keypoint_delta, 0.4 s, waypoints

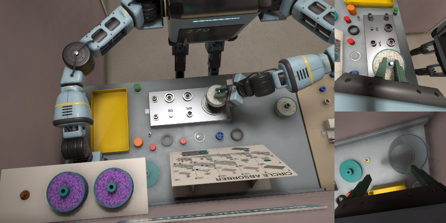R -315 1010 85, 2 97 -24, -100 0 -8, 110. L 187 971 390, -59 79 17, 27 0 96, 20. Base. Camera 1133, -2 95 31, 100 2 0

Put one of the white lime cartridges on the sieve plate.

R500500500 L500548500497501493501501507 B500500500
